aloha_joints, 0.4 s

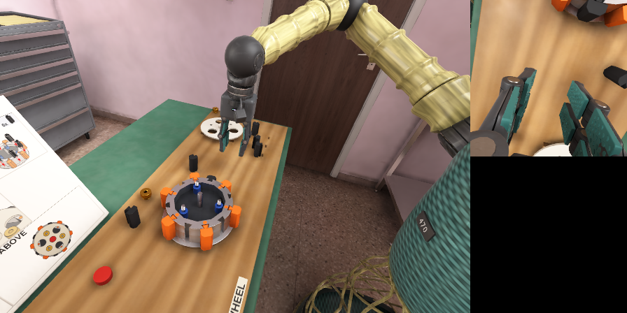R joints 122 41 64 116 110 77 -25, 643 -121 110, 0 1 -100, 100 4 0, 42. Torso joints 508. Camera 518 389 463, 18 -78 -60, -95 -30 10
[2.123, 0.723, 1.118, 2.027, 1.917, 1.337, -0.437, 0.38, 0.508]

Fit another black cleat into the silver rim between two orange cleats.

[2.177, 0.945, 1.054, 2.110, 1.870, 1.400, -0.525, 0.38, 0.508]
